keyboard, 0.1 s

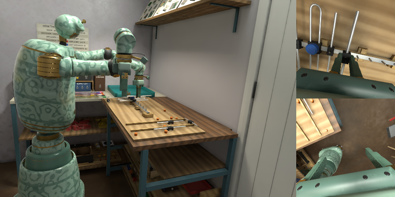R -97 169 843, 0 100 0, 20 0 -98, 110. L -57 330 1517, 0 100 0, 38 0 -93, 21. Base. Camera 440, 1 23 97, 100 -6 0

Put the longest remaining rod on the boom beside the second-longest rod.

L> a1 f2 x21
